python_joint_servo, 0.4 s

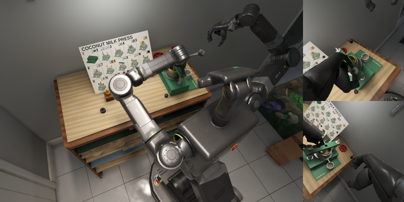R joints 146 80 -102 113 100 -90 24, 371 -370 321, 0 0 -100, 98 17 0, 43, tips 15 18 125, 23 76 126, 6 76 126, -10 41 66, -21 39 60. L joints 106 5 -83 99 80 -73 70, 378 -164 211, -17 -13 -98, -85 53 8, 12, tips 17 -28 107, 18 -64 108, 6 -44 63, -10 -42 56, -22 -42 51. Torso joints 296. Base. Camera -113 398 977, 45 -32 -83, -57 -82 1
right.servo_j([2.545, 1.402, -1.779, 1.965, 1.737, -1.577, 0.422])
right.gripper.move(0.043)
right.move_thumb(0.015, 0.018, 0.125)
right.move_index(0.023, 0.076, 0.126)
right.move_middle(0.006, 0.076, 0.126)
right.move_ring(-0.010, 0.041, 0.066)
right.move_little(-0.021, 0.039, 0.060)
left.servo_j([1.858, 0.089, -1.442, 1.721, 1.398, -1.272, 1.225])
left.gripper.move(0.012)
left.move_thumb(0.017, -0.028, 0.107)
left.move_index(0.018, -0.064, 0.108)
left.move_middle(0.006, -0.044, 0.063)
left.move_ring(-0.010, -0.042, 0.056)
left.move_little(-0.022, -0.042, 0.051)
torso.move(0.296)
base.move(0.000, 0.000, 0.000)

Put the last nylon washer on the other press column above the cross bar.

right.move_middle(0.006, 0.075, 0.126)
right.move_little(-0.021, 0.039, 0.059)
left.servo_j([1.825, 0.092, -1.468, 1.745, 1.354, -1.251, 1.247])
left.gripper.move(0.000)
left.move_thumb(0.017, -0.031, 0.104)
left.move_index(0.019, -0.057, 0.105)
left.move_ring(-0.011, -0.042, 0.056)
left.move_little(-0.021, -0.041, 0.051)
